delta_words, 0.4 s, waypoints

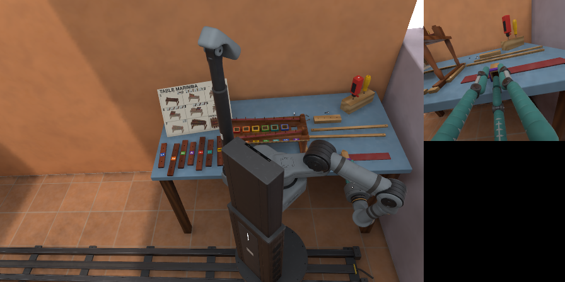R 506 1290 946, 7 0 100, 86 -50 -6, 26. Base. Camera 1329, -11 73 68, 99 15 0

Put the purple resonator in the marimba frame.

R right 2 away 22 tipaway 0 B500500500
